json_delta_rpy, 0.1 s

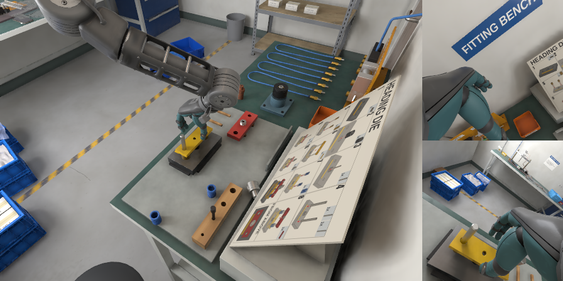R 210 -393 109, 0 1 -100, -100 3 0, 56, tips 15 11 125, 24 82 126, 6 83 125, -10 40 66. L 456 -57 496, 0 0 -100, -100 0 0, 96, tips 15 12 123, 21 -106 124, 4 -106 125, -13 -107 122. Camera 571 -803 658, -39 55 -74, 83 56 -3

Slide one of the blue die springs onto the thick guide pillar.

{"right": {"position": {"x": 6.6, "y": -4.4, "z": 15.2}, "rotation": {"roll": 0.0, "pitch": -0.1, "yaw": -3.5}}}
